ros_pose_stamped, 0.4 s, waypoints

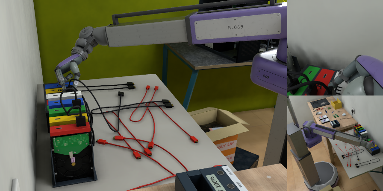R 584 -544 106, 18 63 -75, 96 -28 0, 2, tips 14 31 122, 22 63 123, 7 33 70, -8 29 64, -17 31 56. Base. Camera 992 511 604, -52 -74 -43, -82 57 2
pose: {position: {x: 0.5842, y: -0.5439, z: 0.1060}, orientation: {x: -0.749, y: -0.562, z: -0.280, w: 0.211}}
gripper: {position: 0.0020}
thumb: {thumb_x: 0.0143, thumb_y: 0.0307, thumb_z: 0.1216}
index: {index_x: 0.0218, index_y: 0.0628, index_z: 0.1228}
middle: {middle_x: 0.0069, middle_y: 0.0326, middle_z: 0.0698}
ring: {ring_x: -0.0077, ring_y: 0.0290, ring_z: 0.0637}
little: {little_x: -0.0172, little_y: 0.0310, little_z: 0.0565}
base: {forward: 0.0000, left: 0.0000, turn_left: 0.000}

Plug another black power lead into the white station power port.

pose: {position: {x: 0.5847, y: -0.5467, z: 0.1060}, orientation: {x: -0.775, y: -0.582, z: -0.198, w: 0.147}}
gripper: {position: 0.0000}
thumb: {thumb_x: 0.0179, thumb_y: 0.0516, thumb_z: 0.1140}
index: {index_x: 0.0187, index_y: 0.0444, index_z: 0.1171}
middle: {middle_x: 0.0068, middle_y: 0.0327, middle_z: 0.0707}
ring: {ring_x: -0.0081, ring_y: 0.0292, ring_z: 0.0635}
little: {little_x: -0.0169, little_y: 0.0311, little_z: 0.0572}
base: {forward: -0.0001, left: 0.0000, turn_left: 0.000}
